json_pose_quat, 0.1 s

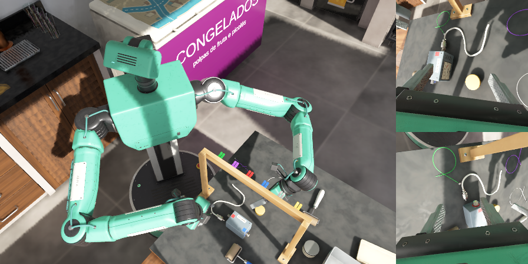R 495 68 920, -21 36 -91, -47 77 42, 70. L 504 295 893, -19 -65 -74, -44 72 -53, 110. Base. Camera 939 -44 2047, -58 15 -80, 32 94 -6
{"right": {"position": [0.495, 0.068, 0.920], "rotation": [0.055, 0.263, -0.940, -0.209], "gripper": 0.070}, "left": {"position": [0.504, 0.295, 0.893], "rotation": [0.166, 0.181, -0.914, 0.324], "gripper": 0.110}, "base": [0.000, 0.000, 0.000]}

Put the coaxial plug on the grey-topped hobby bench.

{"done": true}
